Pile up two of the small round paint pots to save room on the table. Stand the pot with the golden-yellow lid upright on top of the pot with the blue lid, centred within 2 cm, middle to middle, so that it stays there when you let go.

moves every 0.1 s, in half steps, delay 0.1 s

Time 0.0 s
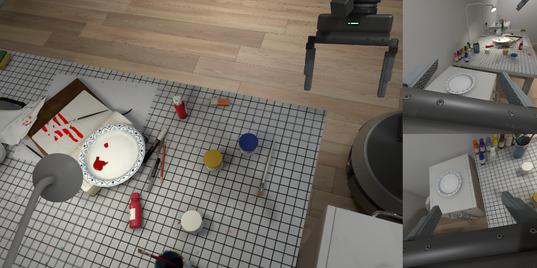C560 R544631338487573433406512531110e539562443 L653648282401510491494533594110e769674312

hold
R483502503500504500500
R456508511501512501500
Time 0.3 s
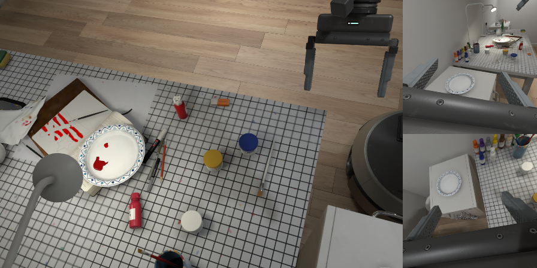C560 R543631338487573433406512532110e540562443 L653648282401510491494533594110e769674312

R425518517501520501500
R403534524503524503500
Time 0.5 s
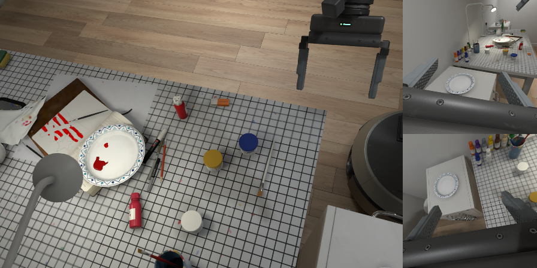C560 R539632339483573434407511536110e540562443 L653648282401510490494533594110e769674312

R396552525503528503500
R402566525502530504500
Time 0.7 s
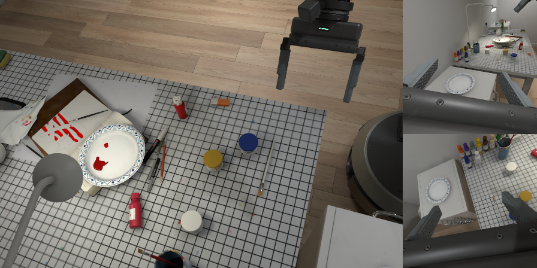C560 R526637342476574437412510546110e539565444 L653648282401510490494533594110e769674312

R413578522502530504500
R423586520502530504500
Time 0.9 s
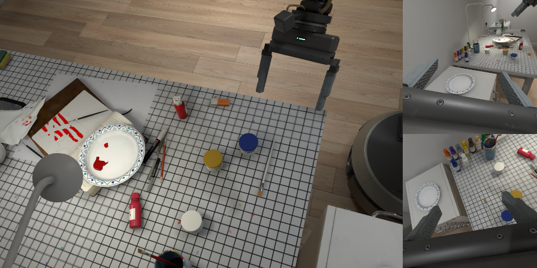C560 R519642344470574439415509552110e538567444 L653648282401510490494533594110e769674312

R428594520504530504500
R434598520503530503500
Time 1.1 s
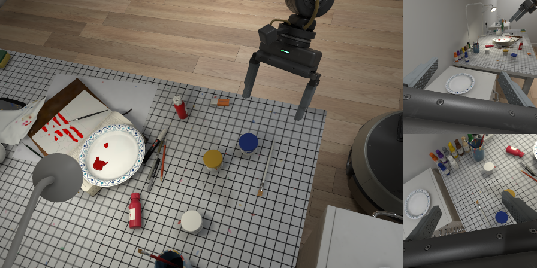C560 R512651345464574443421508561110e536571442 L653648282401510490494533594110e769674312

R440602517503530503500
R444604516502530504500
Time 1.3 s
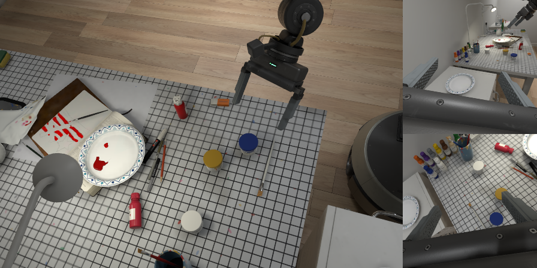C560 R505661347458574448427506568110e533576439 L653648282401510490494533594110e769674312

R449606515502530504500
R452606515503530503500
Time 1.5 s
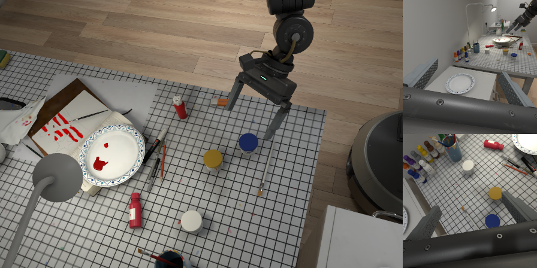C560 R500671348452574453434505575110e530583436 L653648282401510490494533594110e769674312

R455608515503530503500
R456608514503530503500
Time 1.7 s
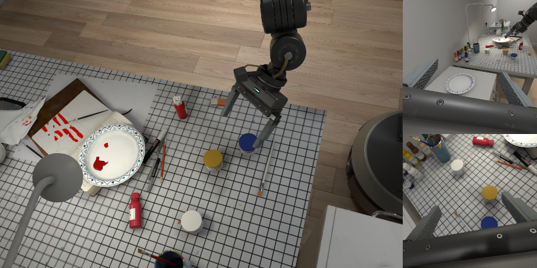C560 R494684350446574460444503583110e527594431 L653648282401510490494533594110e769674312

R459608514502530504500
R461604512502528504500
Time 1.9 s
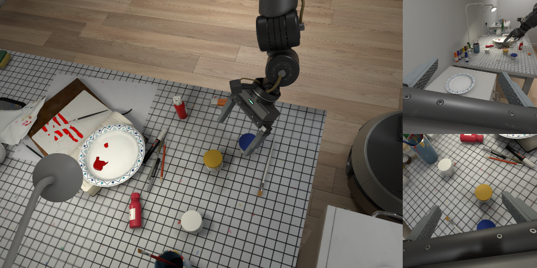C560 R491692351442574465450503587110e527599429 L653648282401510490494533594110e769674312

R466590512502524504500
R473570511503520503500
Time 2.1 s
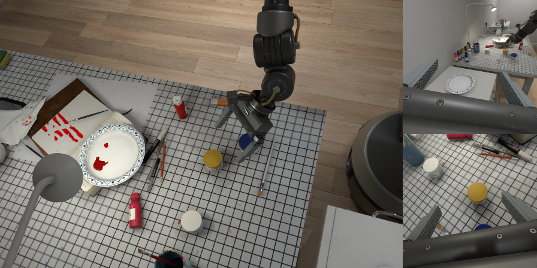C560 R486704353438573472460501592110e526611424 L653648282401510490494533594110e769674312

R483544506501514501500
R493520502
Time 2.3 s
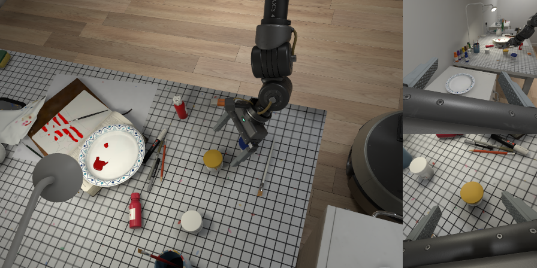C560 R484709354436573476464500593110e527614422 L653648282401510490494533594110e769674312

hold
hold
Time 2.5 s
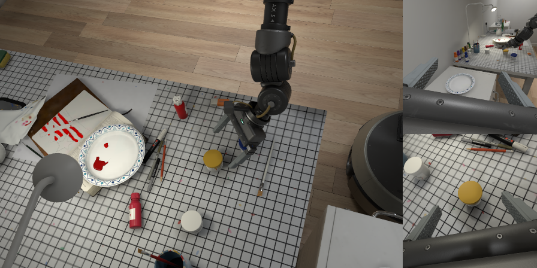C560 R484710354436573477466500594110e527616421 L653648282401510490494533594110e769674312

hold
R499502499
R487512496
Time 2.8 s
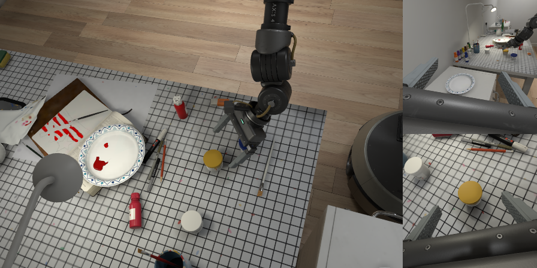C560 R484710354436573477466500594110e527617421 L653648282401510490494533594110e769674312

R476526491
R463540487
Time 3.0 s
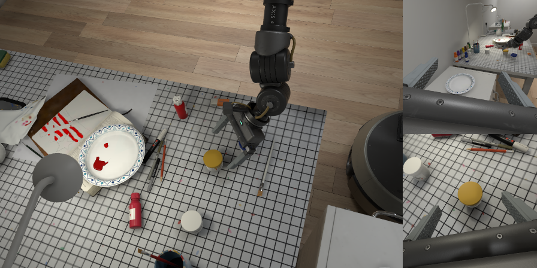C560 R481712353436573477466500594110e527619420 L653648282401510490494533594110e769674312

R459548485
R460544487
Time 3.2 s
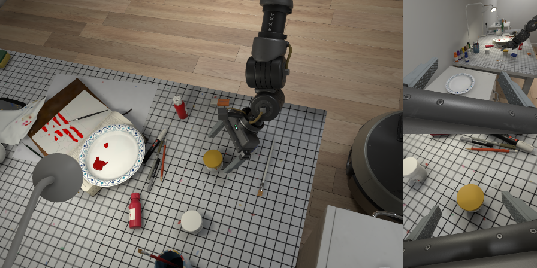C560 R478716352436573477466500594110e528621419 L653648282401510490494533594110e769674312

R469536489500500500475
R479524493
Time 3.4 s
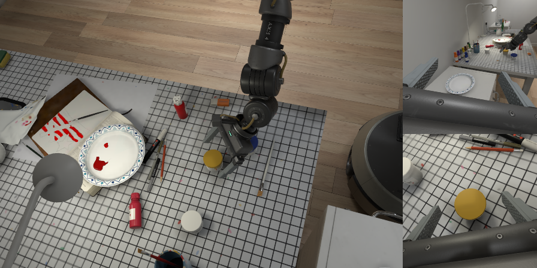C560 R474721350436573477466500594110e529627415 L653648282401510490494533594110e769674312

R487514496501500501460
R493508499501500501460
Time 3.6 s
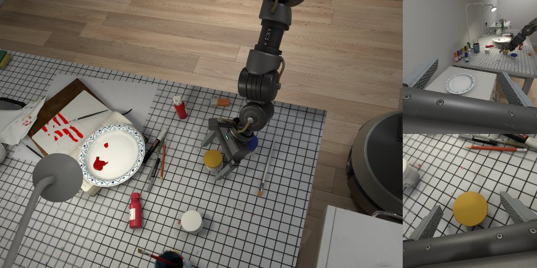C560 R472723350436573477466500594090e529629414 L653648282401510490494533594110e769674312

R497504497500500500460
hold
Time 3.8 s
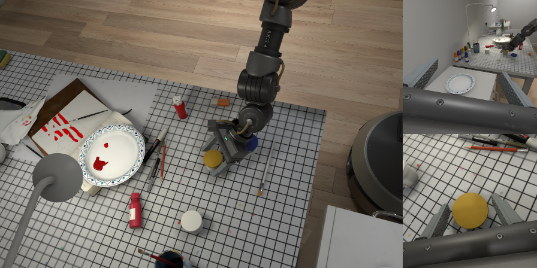C560 R472723350436573477466500594062e529630413 L653648282401510490494533594110e769674312

hold
hold
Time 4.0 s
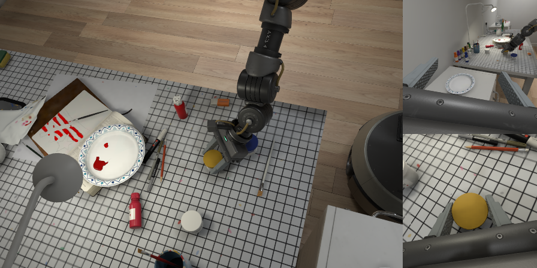C560 R472723349436573477466500594056e529630413 L653648282401510490494533594110e769674312

R503480503
R507460504499500501493
R514436508
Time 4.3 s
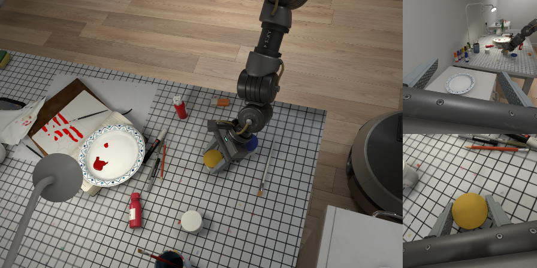C560 R472721350436573477466500594056e529627415 L653648282401510490494533594110e769674312

R526428511500500500504
R546424519
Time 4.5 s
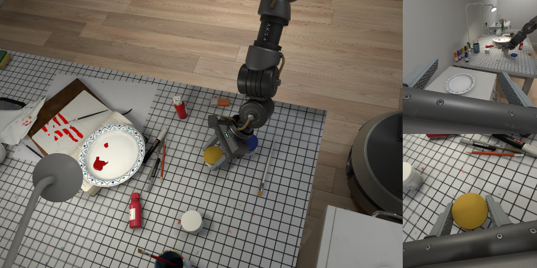C560 R473717350435573476466500594056e528624416 L653648282401510490494533594110e769674312

R564434525
R576454534
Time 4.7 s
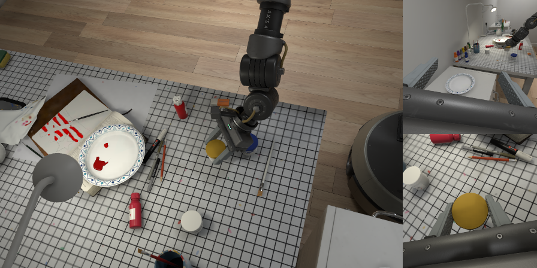C560 R477710352435573477466500594056e527618420 L653648282401510490494533594110e769674312

R576476534
R567494528
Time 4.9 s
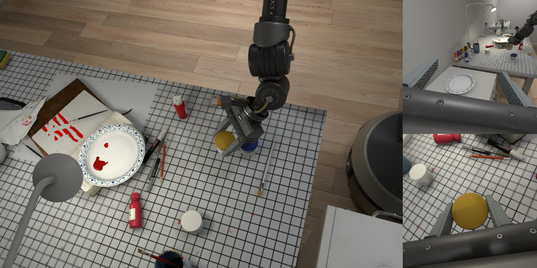C560 R484704355435573477466500594056e527612423 L653648282401510491494533594110e769674312

R551502521
R529502513
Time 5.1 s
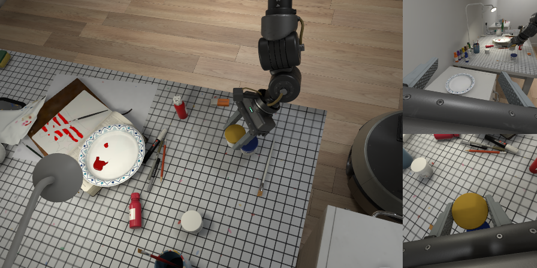C560 R491703358435573477466500594056e527609425 L653648282401510491494533594110e769674312

hold
hold
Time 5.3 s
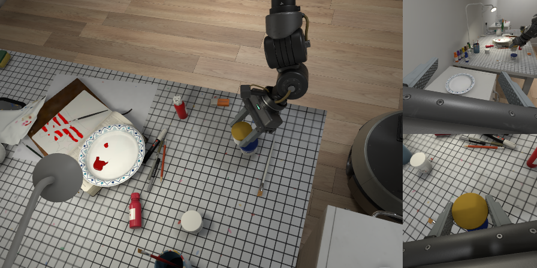C560 R494703360435573477466500594056e527608426 L653648282401510490494533594110e769674312

hold
R511516503
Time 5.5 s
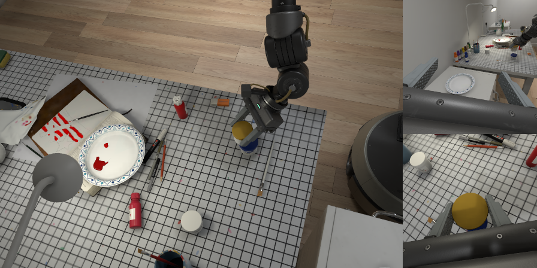C560 R494703360436573477466500594056e527608426 L653648282401510490494533594110e769674312

R523530505
R521540507
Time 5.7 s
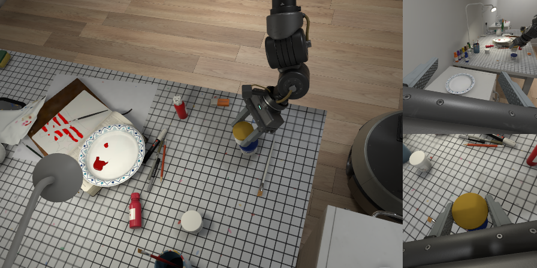C560 R496706360436573477466500594056e527610426 L653648282401510490494533594110e769674312

R513534504
R504526501
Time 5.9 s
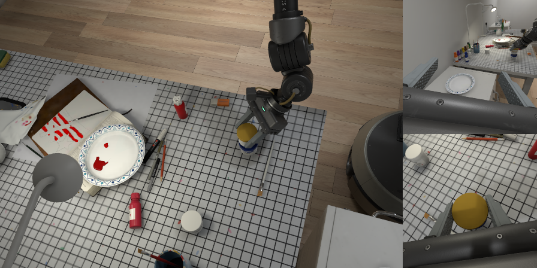C560 R498709361436573477466500594056e527611425 L653648282401510490494533594110e769674312

R500514500
R500506500
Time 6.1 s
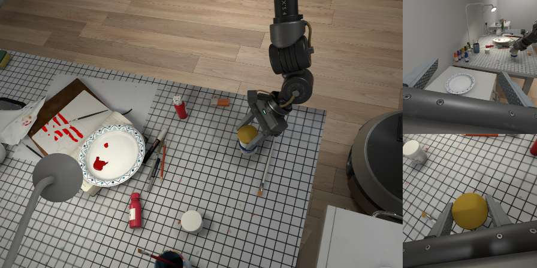C560 R498711361435573477466500594056e527614425 L653648282401510490494533594110e769674312

hold
hold
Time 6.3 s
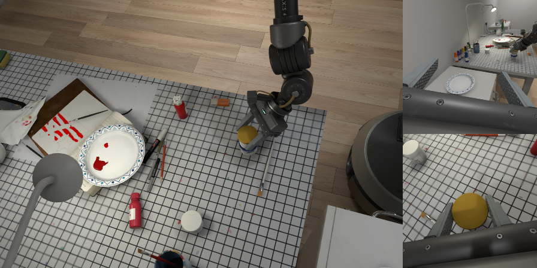C560 R498712361435573477466500594056e527614425 L653648282401510490494533594110e769674312

hold
R500502500501500499534
hold
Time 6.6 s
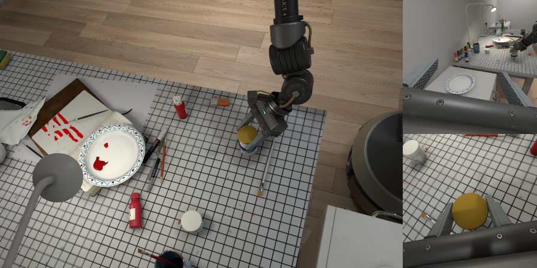C560 R498712361435573477466500594056e527614425 L653648282401510490494533594110e769674312

hold
hold
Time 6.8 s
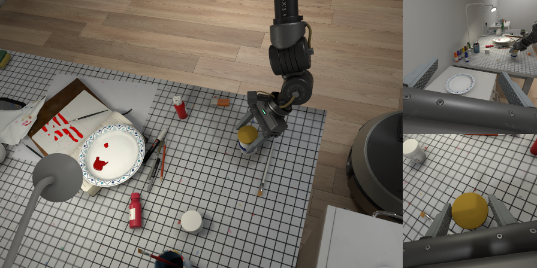C560 R498712361436573477466499594080e527614425 L653648282401510490494533594110e769674312

hold
hold
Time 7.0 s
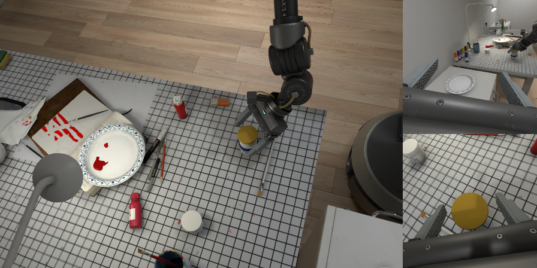C560 R498712361436573477466499594090e527614425 L653648282401510490494533594110e769674312

R509492503500500500520
R519480507
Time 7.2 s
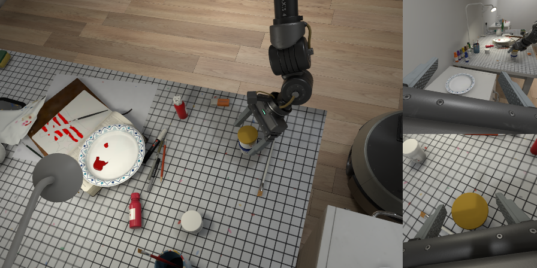C560 R498712361436573477466500594097e527614425 L653648282401510490494533594110e769674312

R533464512
R543450516
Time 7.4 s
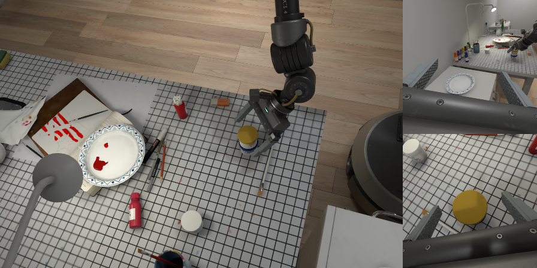C560 R501709362436573477466500594110e527611426 L653648282401510490494533594110e769674312

R554440518
R556436520
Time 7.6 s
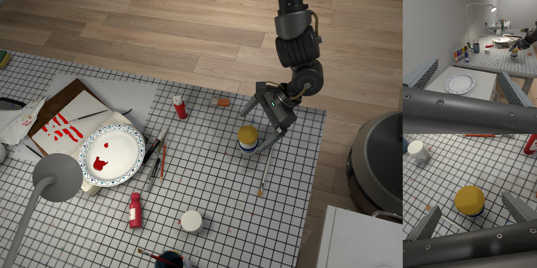C560 R505704363436573477466500594110e527609426 L653648282401510490494533594110e769674312

R554440518
R546448516
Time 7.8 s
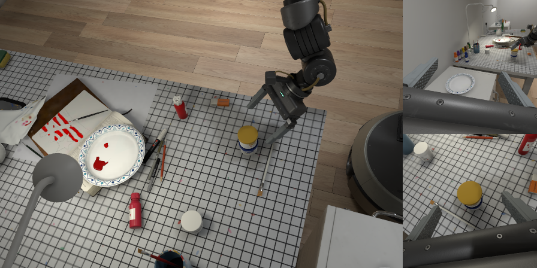C560 R512697366436573477466500594110e527603428 L653648282401510490494533594110e769674312

R531464511
hold
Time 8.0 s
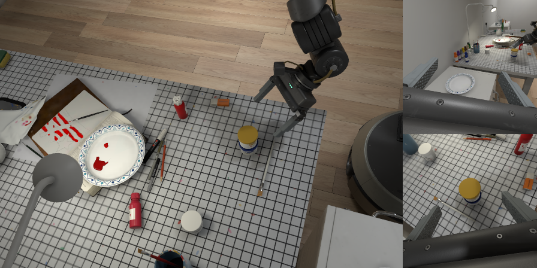C560 R515693367436573477466500594110e527602428 L653648282401510490494533594110e769674312

R503496503
hold
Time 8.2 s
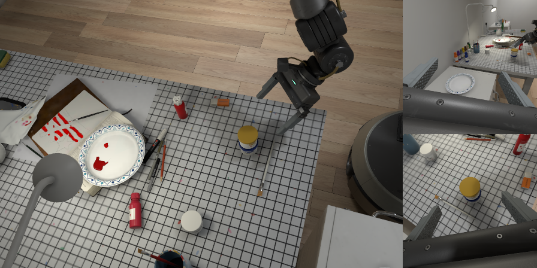C560 R516692367436573477466500594110e527601428 L653648282401510490494533594110e769674312

R500500500
hold
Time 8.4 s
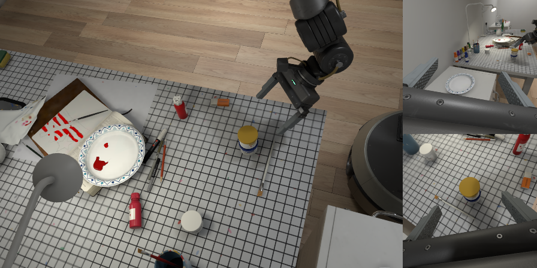C560 R516692367436573477466500594110e527601428 L653648282401510490494533594110e769674312

hold
hold
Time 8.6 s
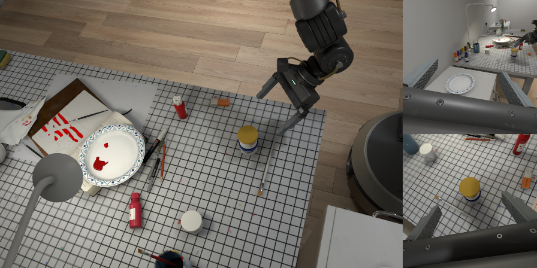C560 R516692367436573477466500594110e527602428 L653648282401510490494533594110e769674312

hold
hold
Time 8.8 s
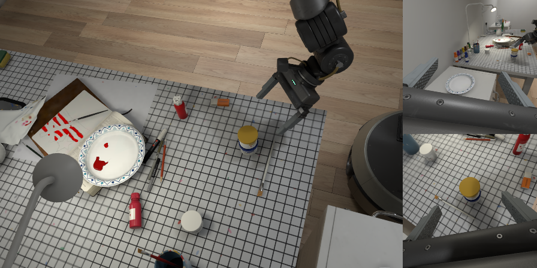C560 R516692367436573477466500594110e527602428 L653648282401510490494533594110e769674312

hold
hold
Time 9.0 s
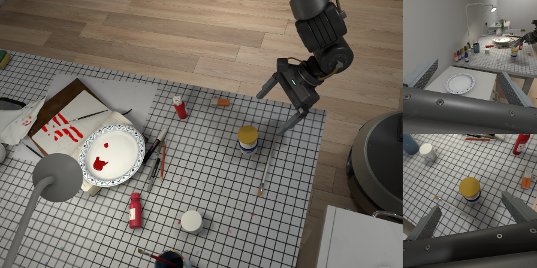C560 R516692367436573477466500594110e527602428 L653648282401510490494533594110e769674312

hold
hold
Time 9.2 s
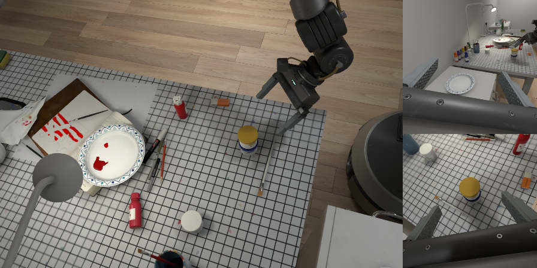C560 R516692367436573477466500594110e527602428 L653648282401510490494533594110e769674312

done
